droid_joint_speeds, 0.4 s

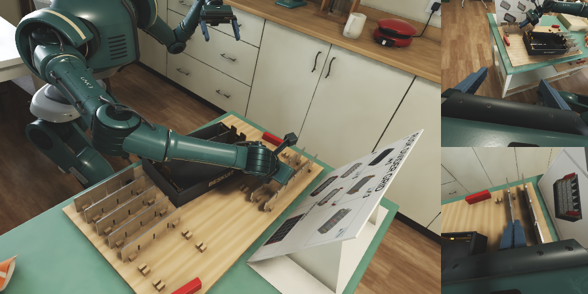R joints 82 40 -95 59 -44 45 -65, 660 -191 57, 38 68 -63, 87 -49 0, 3. L joints 18 45 25 130 -84 97 -15, 377 256 228, 46 -69 -56, -83 -55 0, 110. Torso joints 294. Base. Camera 556 -855 633, -9 77 -63, 97 21 12

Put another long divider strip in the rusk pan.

[0.34, 0.08, -0.08, 0.15, -0.04, 0.14, 0.27, 1.00, 0.00, 0.00, 0.00, 0.00, 0.00, 0.00, 0.00, 0.00, 0.000, 0.000, 0.000, 0.000]
